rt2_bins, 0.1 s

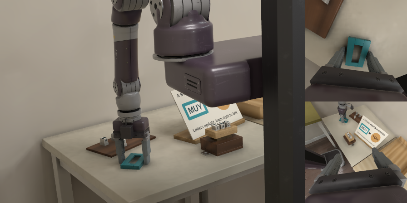R 306 -300 316, 36 64 -68, 93 -27 24, 94. L 411 211 13, -2 0 -100, -62 -79 1, 68. Base. Camera -917 615 578, 91 -32 -27, -36 -93 -8

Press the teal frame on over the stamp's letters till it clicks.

0 128 128 128 128 128 128 0 128 128 128 128 128 128 72 128 128 128
